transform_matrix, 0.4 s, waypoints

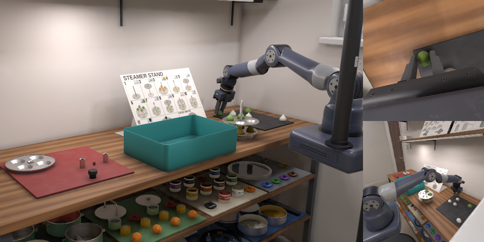R 803 42 32, 30 7 -95, 22 -98 0, 30. Base. Camera -971 1285 543, 84 -48 -26, -49 -87 3
matrix: 0.929 0.218 0.298 0.803 0.207 -0.976 0.070 0.042 0.307 -0.003 -0.952 0.032; gripper: 0.030
base: 0.000 0.000 0.000

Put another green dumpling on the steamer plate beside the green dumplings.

matrix: 0.925 0.233 0.299 0.797 0.220 -0.972 0.076 0.042 0.309 -0.004 -0.951 0.058; gripper: 0.029
